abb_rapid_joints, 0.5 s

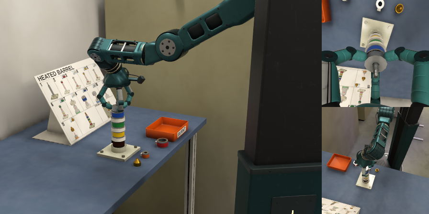R joints -61 51 40 -38 -104 -74, 394 424 171, 0 0 -100, -63 77 0, 37, tips 0 -27 137, 23 13 137, -24 14 137. Torso joints 840. Base. Camera -1011 436 652, 94 -11 -32, -12 -99 0
MoveAbsJ [-60.7,50.8,39.6,-38.0,-103.8,-73.6], vmax, fine, tool0;
g_MoveTo 37.4;
Set_thumb [0.0,-26.6,137.0];
Set_index [23.3,13.5,137.1];
Set_middle [-23.7,13.7,136.8];
Set_torso [839.7];
Set_base [0.0,0.0,0.0];

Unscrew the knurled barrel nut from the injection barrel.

MoveAbsJ [-59.6,33.9,72.8,-30.8,-81.3,-129.5], vmax, fine, tool0;
g_MoveTo 20.5;
Set_thumb [0.0,-19.6,132.7];
Set_index [13.4,7.9,130.6];
Set_middle [-13.7,8.1,130.5];
